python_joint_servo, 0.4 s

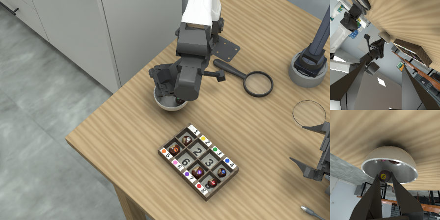R joints 25 -4 126 55 124 55, 296 -265 53, 27 -50 -82, 56 78 -28, 25. L joints 11 -13 141 16 20 -22, 274 103 117, 3 -96 -27, 86 16 -48, 75. Camera 819 168 1093, -38 -34 -86, -60 80 -4
right.servo_j([0.431, -0.064, 2.195, 0.960, 2.171, 0.959])
right.gripper.move(0.025)
left.servo_j([0.184, -0.230, 2.457, 0.275, 0.349, -0.379])
left.gripper.move(0.075)

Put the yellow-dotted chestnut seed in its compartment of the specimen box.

right.servo_j([0.462, -0.069, 2.089, 1.094, 2.171, 0.995])
right.gripper.move(0.023)
